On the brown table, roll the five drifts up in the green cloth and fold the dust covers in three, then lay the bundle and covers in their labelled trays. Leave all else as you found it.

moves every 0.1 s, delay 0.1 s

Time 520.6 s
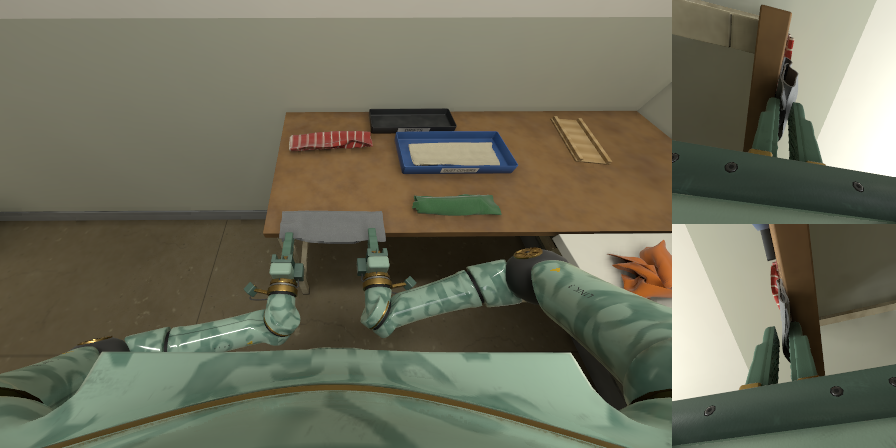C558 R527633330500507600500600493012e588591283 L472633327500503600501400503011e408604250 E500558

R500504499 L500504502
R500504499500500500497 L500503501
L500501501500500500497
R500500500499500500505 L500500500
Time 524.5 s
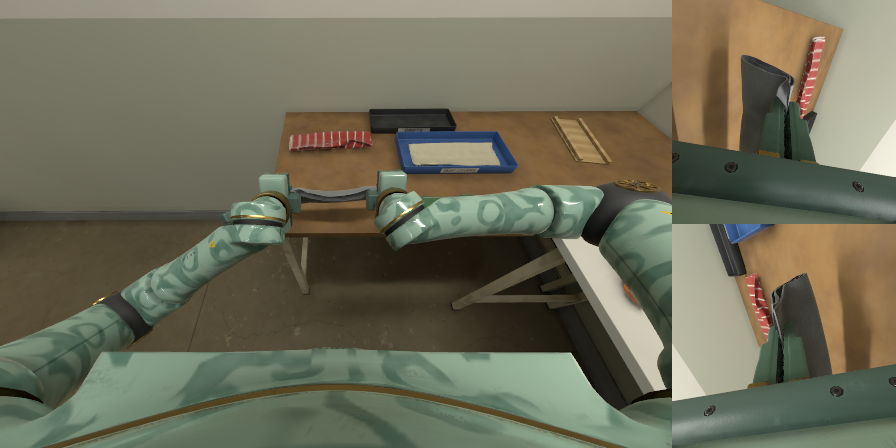C558 R531601344501559581500581441003e601564296 L476601342501559581500419559003e414600268 E500558

R526488524496500500500 L526488523497499500500
R528491524496500501500 L527490524497500500500
R528491523497500501500 L528491523497500500500
R528491523497500500500 L528492522497500500500
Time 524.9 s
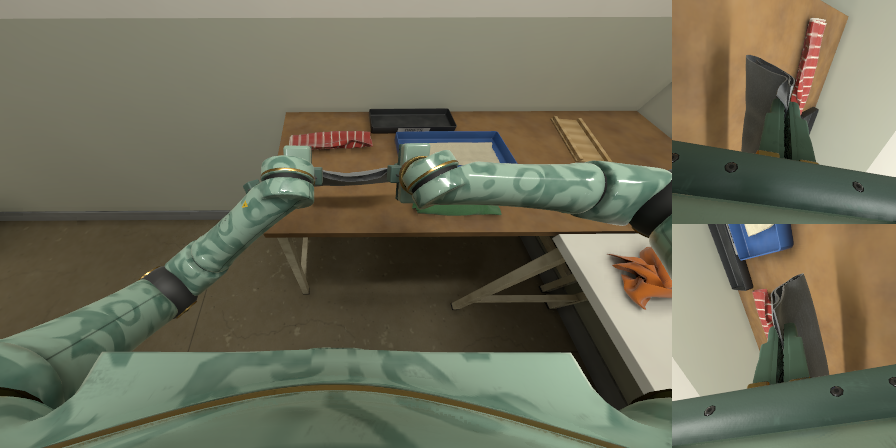C558 R542596354500563577500577437003e610555293 L487596353500563577500423563003e430598279 E500558

R525492520497500500500 L524493520498500500500
R521494517497500500500 L520494517498500499500
R515495512 L514495512
R508497507 L508497507499501500500
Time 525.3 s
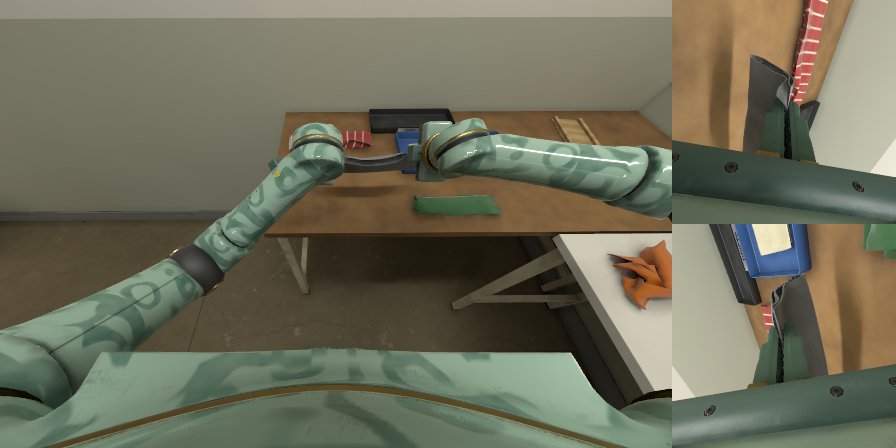C558 R552593363500567575500575433003e616550290 L497593361500566575500425566003e442593287 E500558

R504498502e501495500 L504498503
R501499500
hold
R499500499499500500500
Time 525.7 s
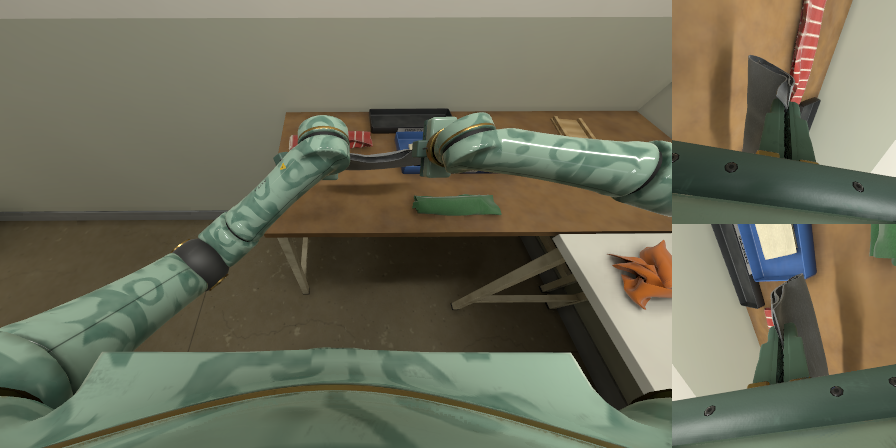C558 R554592364500566575500575434003e617548289 L499592363501567575501425567003e444591288 E500558

hold
hold
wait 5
B502497500
B505493500
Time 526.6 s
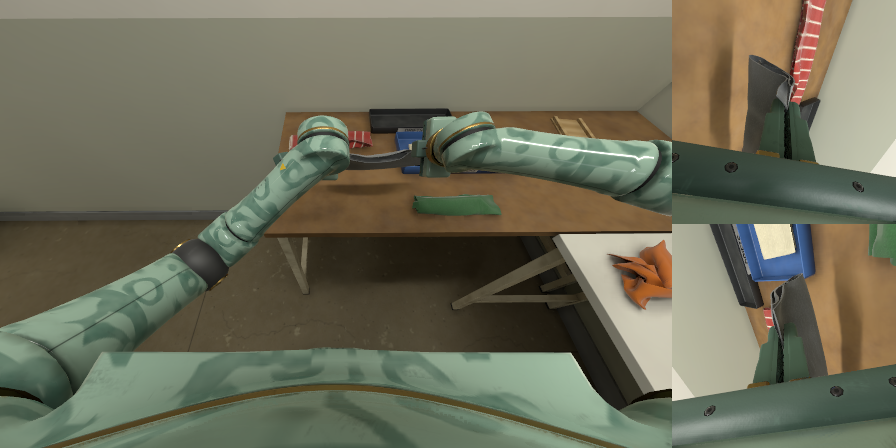C558 R554592364500567574500574433003e617548289 L499593363501567575501425567003e444591288 E500558

B508488500
B511484500
B513481500
B515477500
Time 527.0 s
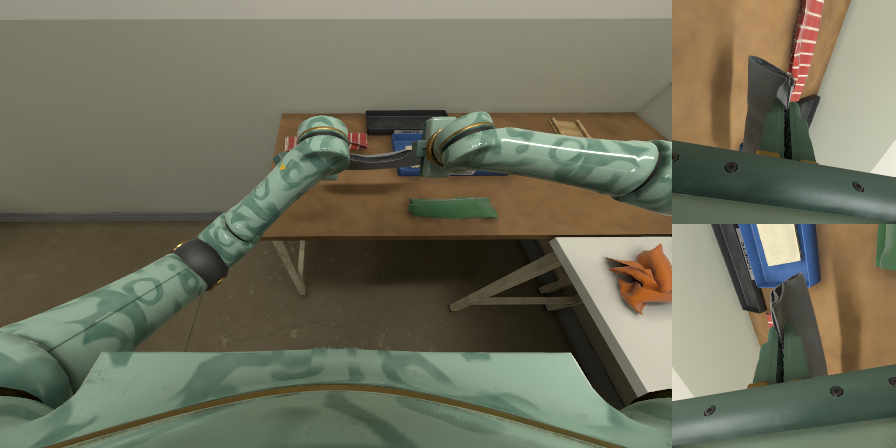C558 R554592364500567574500574433003e617548289 L499592363501567575501425567003e444591289 E500558

B518473500
B520470500
B522468500
B523466500
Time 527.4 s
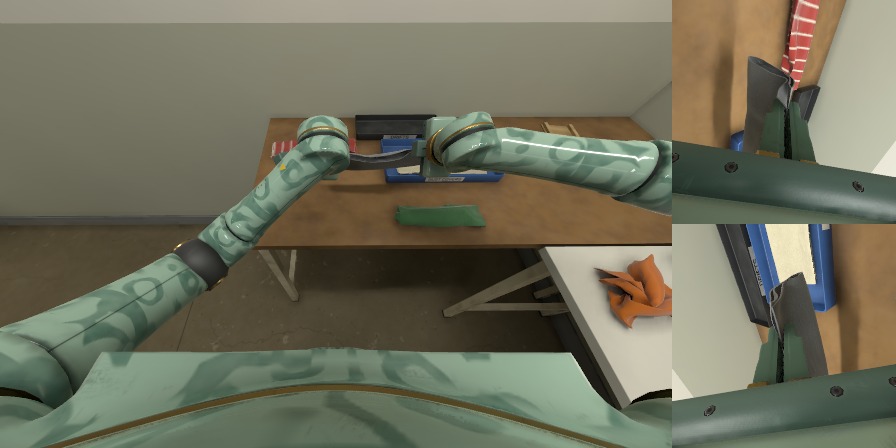C558 R554592364500567574500574433003e617548289 L499592363501567575501425567003e444591288 E500558

B524464500
B525463500
B526462500
B526462500
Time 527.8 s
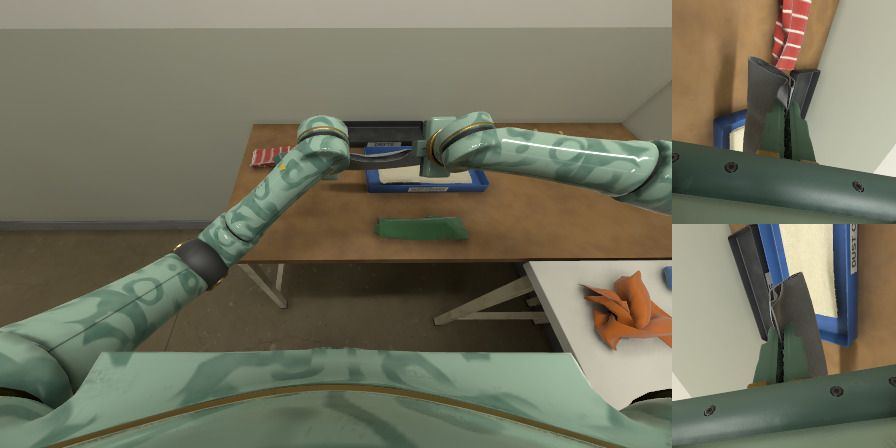C558 R554592364500567574500574433003e617548290 L499592363501567575501425567003e444591289 E500558

B526462500
B525463500
B524464500
B523466500
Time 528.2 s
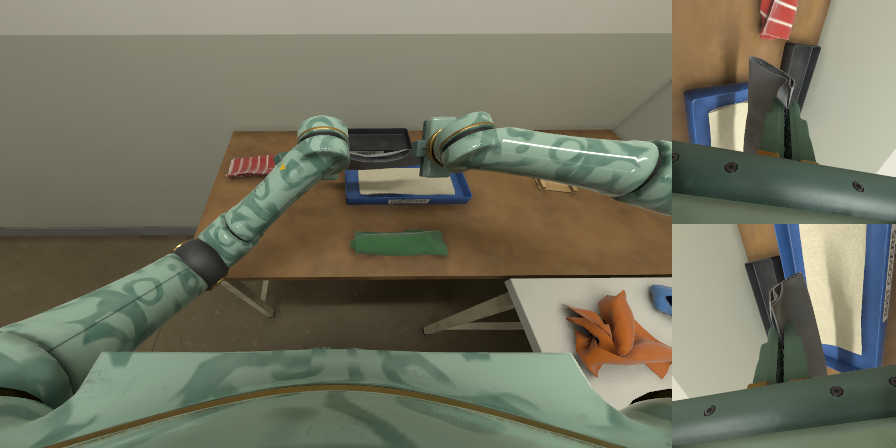C558 R553592364500567574500574433003e617548289 L499593363501567575501425567003e444591288 E500558

B522469500
B520471500
L499500499 B518474500
B515477500
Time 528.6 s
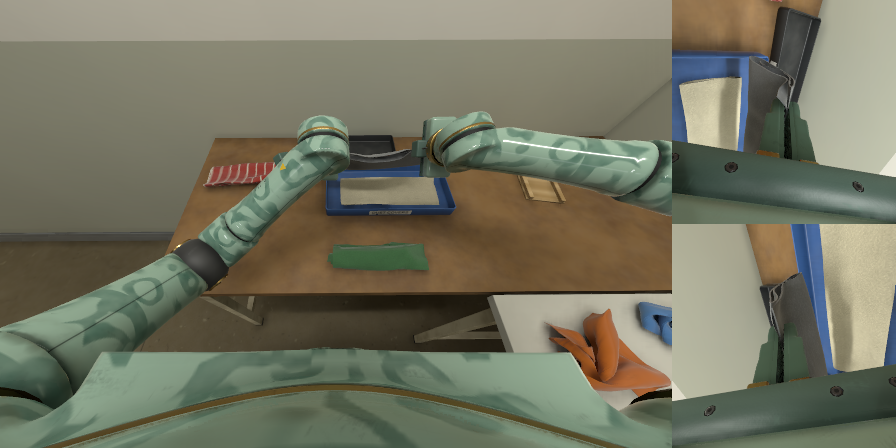C558 R553592364500567574500574433003e617548289 L499593363501567575501425567003e444591288 E500558

B512481500
B510485500
B508489500
B505494500
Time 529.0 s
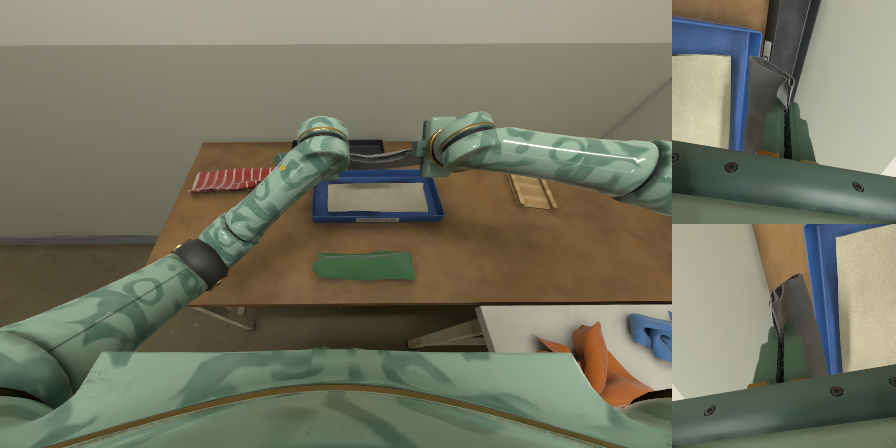C558 R553592364500567574500574433003e616548289 L499593363501567575501425567003e444591288 E500558

hold
hold
hold
hold
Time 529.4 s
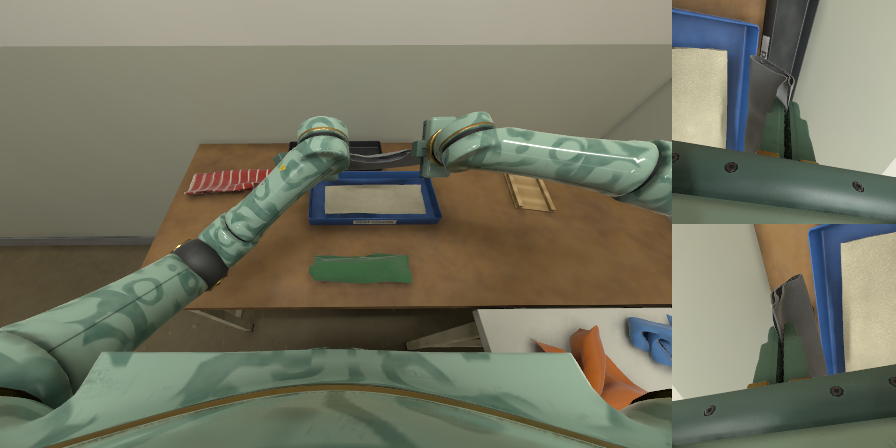C558 R554592364500567574500574433003e617548289 L499593363501567575501425567003e444591288 E500558

hold
hold
hold
R501502501 L501502501
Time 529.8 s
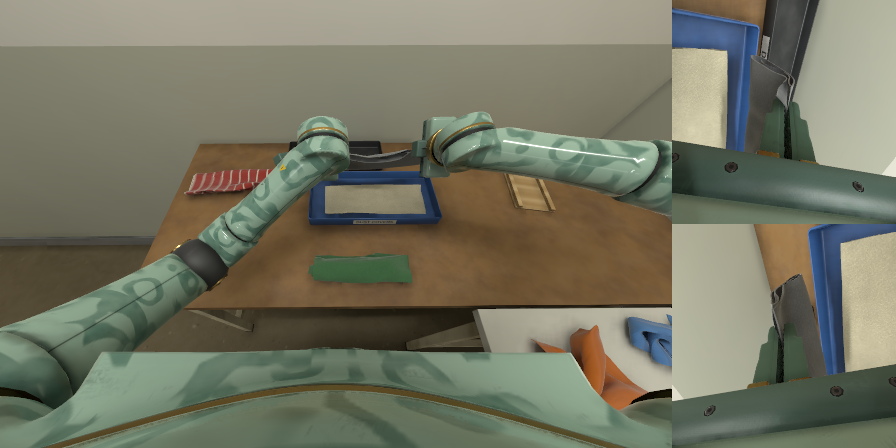C558 R553592364500567574500574433003e617548289 L499593363501567575501425567003e444591288 E500558

R503506503 L503506503
R505512507501500500500 L505511507501500500500
R508517510502500500500 L507517510502500500500
R509522512502500500500 L508521512
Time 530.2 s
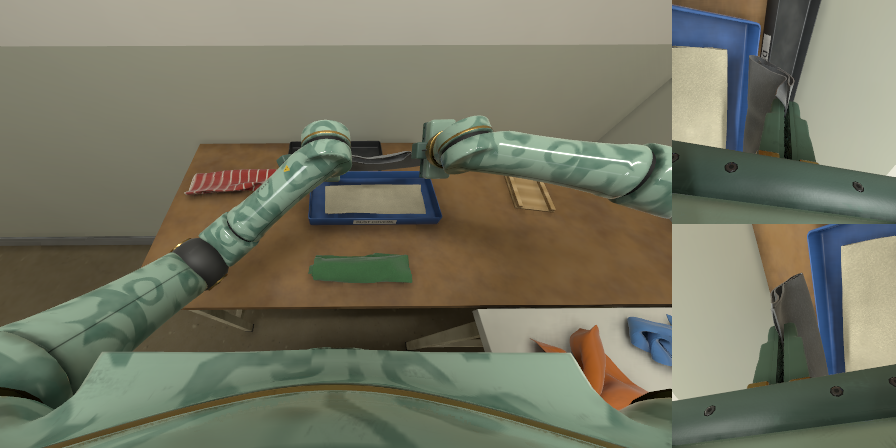C558 R555595366500567575500575433003e617549289 L500596365500566575501425566003e444591289 E500558

R510524512502500500500 L509524512502500500500
R506522508503500500500 L506523508502500500500
R502519503503500500500 L502520503502500499500
R500517500502500500500 L500518500502500499500
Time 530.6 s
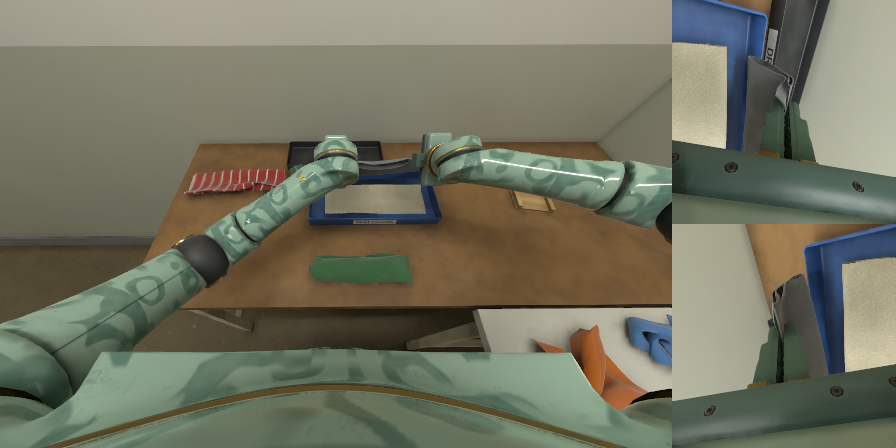C558 R558605371500564577500577436003e616555288 L503606369500564577501423564003e444590289 E500558

R500516498502500500500 L500516498502500500500
R500513495 L500513495
R500509492 L500509492
R500507489499500500500 L500506489499500500500
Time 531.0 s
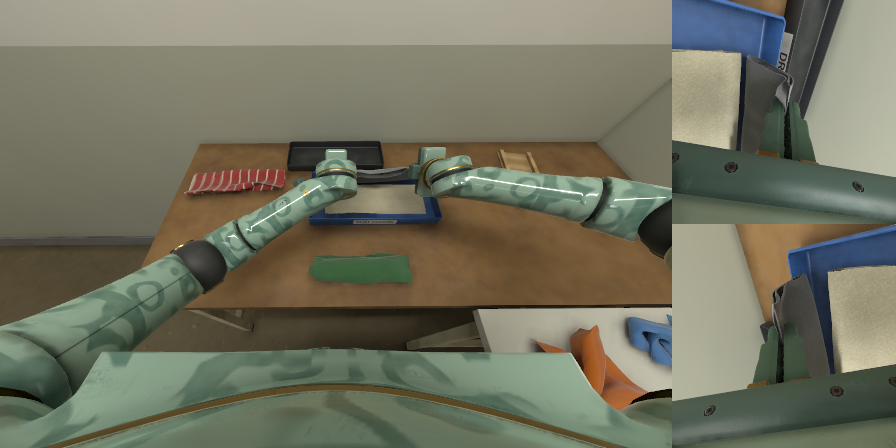C558 R559613370500562579500579438003e615559287 L504613369500562579500421562003e443592287 E500558

R500506488498500500500 L500507488498500500500
R500507488497500500500 L500507488497500500500
R500507488497500500500 L500507488497500500500
R500507487497500500500 L500507488497500500500e497503496
